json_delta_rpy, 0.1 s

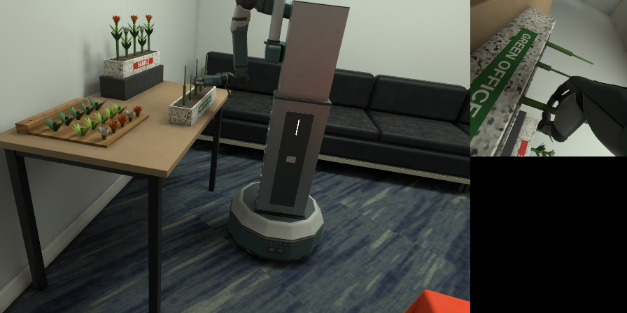R -61 532 896, 33 89 -30, -89 41 22, 5, tips 18 33 106, 18 61 108, 6 44 67. Base. Camera -1659 235 1281, 90 3 -43, 8 -99 11

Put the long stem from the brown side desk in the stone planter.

{"arm": {"grip": 0.20, "thumb": {"thumb_x": -0.5, "thumb_y": -3.9, "thumb_z": 0.9}, "index": {"index_x": -0.1, "index_y": 3.8, "index_z": -0.1}, "middle": {"middle_x": 0.0, "middle_y": 0.0, "middle_z": 2.4}}}
